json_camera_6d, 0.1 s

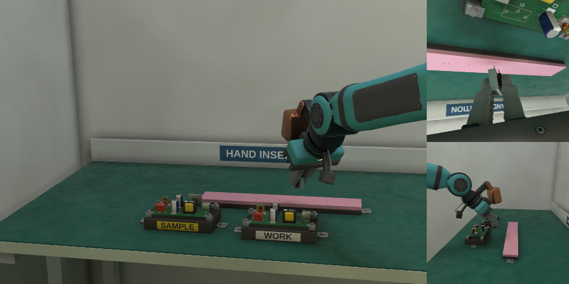R 184 80 1321, -22 60 77, -93 10 -34, 12. Camera 491, -2 -97 -24
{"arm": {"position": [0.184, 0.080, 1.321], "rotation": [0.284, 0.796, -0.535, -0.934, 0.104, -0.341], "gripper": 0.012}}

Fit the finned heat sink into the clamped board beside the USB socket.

{"arm": {"position": [0.180, 0.085, 1.300], "rotation": [0.469, 0.767, -0.437, -0.800, 0.158, -0.579], "gripper": 0.000}}
